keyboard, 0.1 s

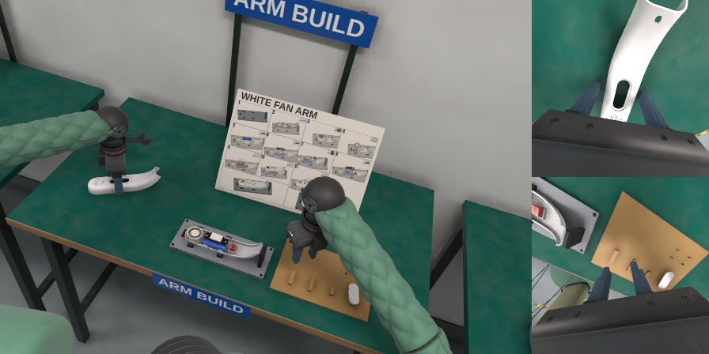R 206 868 639, -1 100 0, 91 0 41, 35. L -301 944 904, 0 100 0, 26 0 -97, 70. Base. Camera 964, 9 69 72, 99 -13 0

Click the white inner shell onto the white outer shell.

R> d18 f2 s6 e4 L> x22
